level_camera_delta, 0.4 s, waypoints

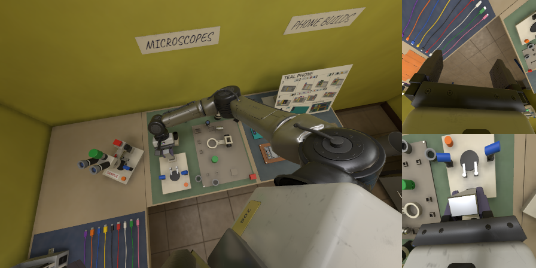R -170 737 182, 14 83 -54, -97 1 -24, 30. L -367 503 -237, 0 100 0, 64 0 77, 94. Base. Head -50 69. Camera 1646, 0 93 36, 100 0 0

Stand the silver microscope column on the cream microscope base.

R502502500501505501470 L501499500 B500500500 E500500
